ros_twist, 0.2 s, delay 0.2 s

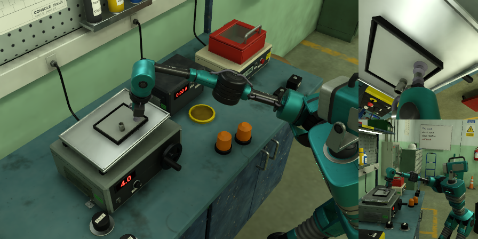R 647 -257 206, 20 -7 -98, -98 -5 -20, 40. Camera 575 648 1034, -6 -73 -68, -100 8 0

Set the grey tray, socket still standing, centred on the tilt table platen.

twist: {linear: {x: -0.018, y: 0.005, z: 0.051}, angular: {x: 0.00, y: 0.00, z: 0.00}}
gripper: {position: 0.040}
